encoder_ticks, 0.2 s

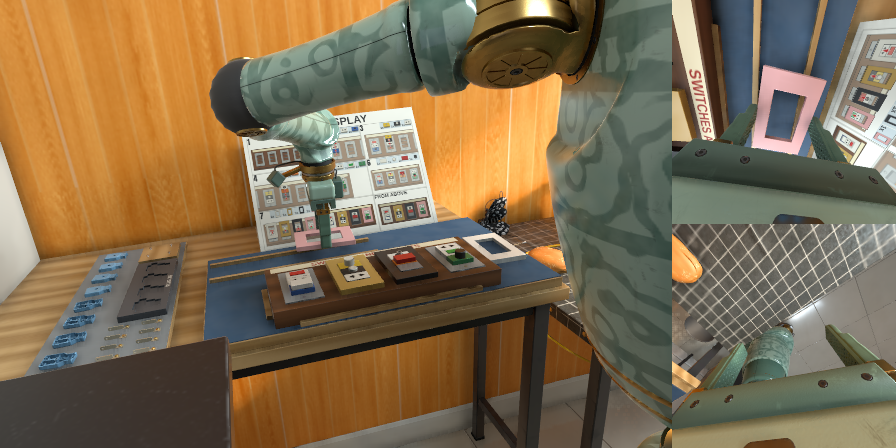R joints 74 47 -81 100 109 -105 85, 465 -242 113, 0 0 -100, 0 -100 0, 110. L joints 59 74 -73 86 103 -82 142, 432 508 66, 6 2 -100, 96 26 7, 71. Torso joints 402. Base. Camera -437 347 408, 93 14 -34, 12 -99 -8
2891,2586,1127,3189,3283,855,3018,110,2724,2887,1215,3028,3220,1112,3661,71,402,0,0,2048

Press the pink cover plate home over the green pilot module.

2891,2587,1127,3190,3283,855,3019,110,2739,2898,1217,3132,3252,1033,3612,60,402,0,0,2048
